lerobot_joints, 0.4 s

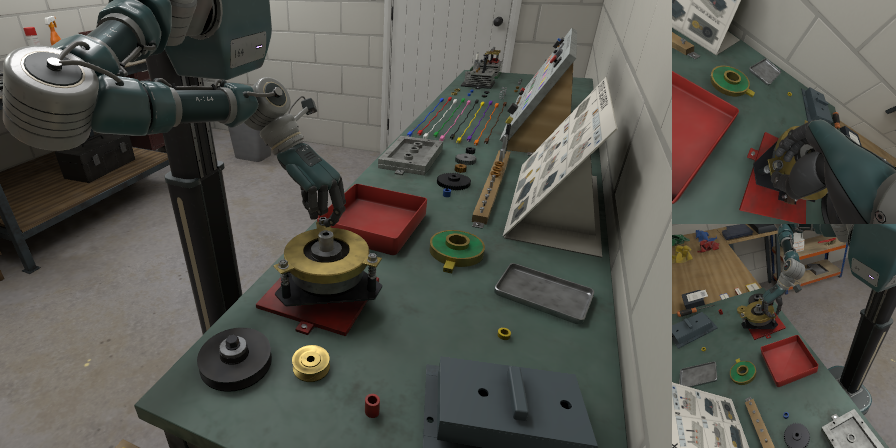R joints 54 73 -88 141 20 -76 91, 379 -200 125, -1 1 -100, 98 -18 -1, 21, tips 15 29 125, 24 65 125, 6 65 125, -10 41 66, -22 40 60. Torso joints 824. Base. Camera 713 -848 534, -37 78 -51, 91 42 -2
{"j1.pos": 53.9, "j2.pos": 72.7, "j3.pos": -87.5, "j4.pos": 141.0, "j5.pos": 20.4, "j6.pos": -75.8, "j7.pos": 90.6, "grip.pos": 22, "thumb_x.pos": 14.7, "thumb_y.pos": 28.8, "thumb_z.pos": 124.7, "index_x.pos": 24.0, "index_y.pos": 64.5, "index_z.pos": 125.3, "middle_x.pos": 5.8, "middle_y.pos": 65.2, "middle_z.pos": 124.8, "ring_x.pos": -9.5, "ring_y.pos": 40.5, "ring_z.pos": 65.7, "little_x.pos": -21.7, "little_y.pos": 39.5, "little_z.pos": 59.5, "t1.pos": 823.7, "forward.pos": 0.0, "left.pos": 0.0, "turn_left.pos": 0.0}

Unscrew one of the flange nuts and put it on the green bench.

{"j1.pos": 50.2, "j2.pos": 54.4, "j3.pos": -79.7, "j4.pos": 135.5, "j5.pos": 29.6, "j6.pos": -114.6, "j7.pos": 127.7, "grip.pos": 4, "thumb_x.pos": 14.8, "thumb_y.pos": 37.9, "thumb_z.pos": 124.8, "index_x.pos": 24.0, "index_y.pos": 55.9, "index_z.pos": 125.4, "middle_x.pos": 5.8, "middle_y.pos": 56.2, "middle_z.pos": 125.7, "ring_x.pos": -9.6, "ring_y.pos": 40.4, "ring_z.pos": 65.0, "little_x.pos": -21.6, "little_y.pos": 39.5, "little_z.pos": 59.6, "t1.pos": 823.5, "forward.pos": 0.1, "left.pos": 0.0, "turn_left.pos": 0.0}
